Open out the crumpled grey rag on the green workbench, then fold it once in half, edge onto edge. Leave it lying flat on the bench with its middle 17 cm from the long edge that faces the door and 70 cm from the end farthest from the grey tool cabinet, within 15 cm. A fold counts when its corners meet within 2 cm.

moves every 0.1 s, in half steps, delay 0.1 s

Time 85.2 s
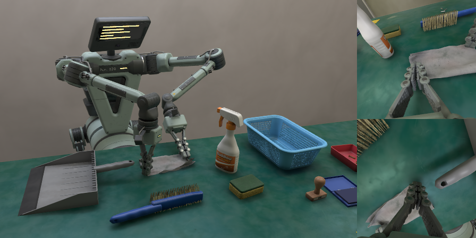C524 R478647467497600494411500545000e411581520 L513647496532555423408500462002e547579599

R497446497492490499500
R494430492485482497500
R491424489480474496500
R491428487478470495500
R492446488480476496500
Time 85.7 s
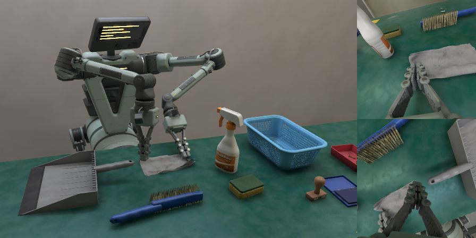C524 R477630465501598481405507530000e404569520 L513647496532555423408500462002e547579599

R496466493488484495500
R499486496495492497500
R499496498
hold
hold
hold
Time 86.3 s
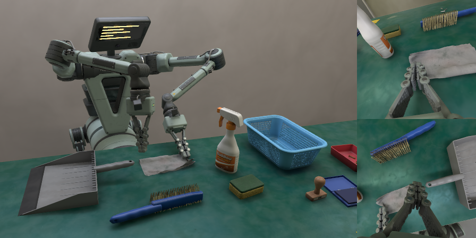C524 R476623464506596473403512519000e396563520 L513647496532555423408500462002e547579599

hold
R502502499
R500504497
hold
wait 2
R503506510503492503513
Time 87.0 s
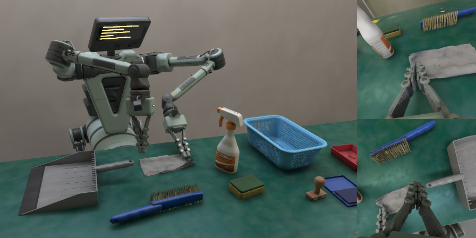C524 R476624464506596473403512519000e397563520 L513647496532555423408500462002e547579599

R505512522505484506520
R510520539509472508500
R514526551512462508536
R515532558513456510500
R512536561515454511534
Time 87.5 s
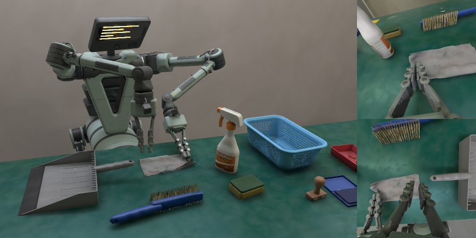C524 R479630475506598483400504491027e397565519 L513647496532555423408500462002e547579599

R512538558513460510500
R512542551512468508500e513514500
R505544540508480506500
R501542526504492502500
R499536517
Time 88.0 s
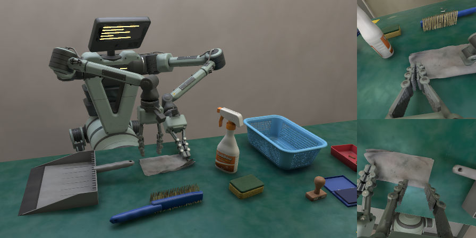C524 R481640487502600492406499466048e399569519 L513647496532555423408500462002e547579599

R498528510
R498522507500500500500
R497518505
R498512504
R498506501
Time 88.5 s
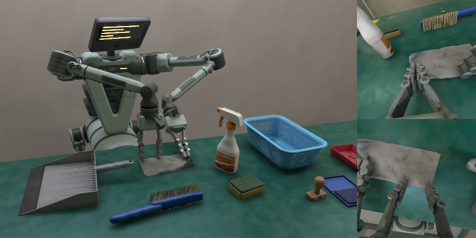C524 R480646490503600493406500466048e398571517 L513647496532555423408500462002e547579599

R498500501
R499492498
R497472497499500498500
R492452491496500498500
R480432480488502495500
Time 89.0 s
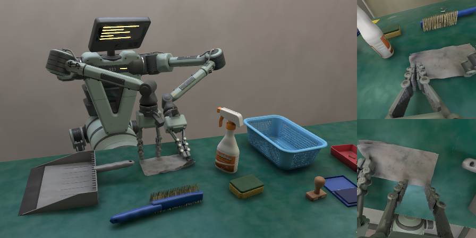C524 R479642490503600492406500466048e397570517 L513647496532555423408500462002e547579599

R468420469482504491500
R461420460477506488500e437444512
R459430458474506488500
R467446468479504491500
R479466478488502495500
